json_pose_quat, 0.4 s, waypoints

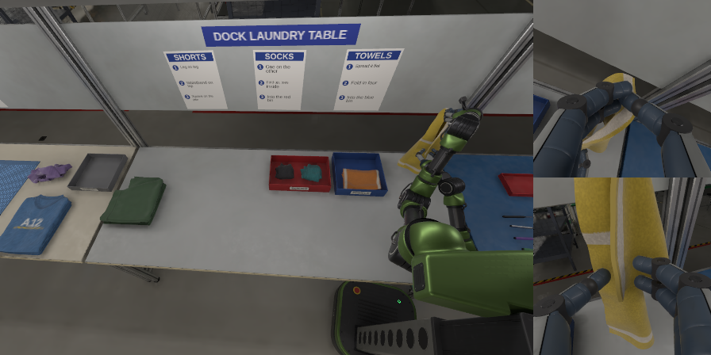R 724 24 273, 98 -6 -17, -6 -100 0, 24, tips 0 -21 145, 12 20 147, -12 20 146. L 780 22 482, 84 10 -54, 32 -88 34, 0, tips 0 5 145, 12 1 144, -12 -8 146. Base. Camera -227 573 1248, 53 18 -83, 25 -97 -5
{"right": {"position": [0.724, 0.024, 0.273], "rotation": [0.020, 0.766, -0.026, 0.643], "gripper": 0.024, "thumb": [0.000, -0.021, 0.145], "index": [0.012, 0.020, 0.147], "middle": [-0.012, 0.020, 0.146]}, "left": {"position": [0.780, 0.022, 0.482], "rotation": [0.073, 0.847, 0.231, 0.474], "gripper": 0.000, "thumb": [0.000, 0.005, 0.145], "index": [0.012, 0.001, 0.144], "middle": [-0.012, -0.008, 0.146]}, "base": [0.000, 0.000, 0.000]}

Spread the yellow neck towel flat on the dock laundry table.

{"right": {"position": [0.723, 0.024, 0.273], "gripper": 0.015, "thumb": [0.000, -0.017, 0.146], "index": [0.012, 0.016, 0.147], "middle": [-0.012, 0.016, 0.147]}, "left": {"position": [0.779, 0.022, 0.482], "thumb": [0.000, -0.020, 0.130], "index": [0.012, 0.014, 0.137], "middle": [-0.012, 0.013, 0.137]}}
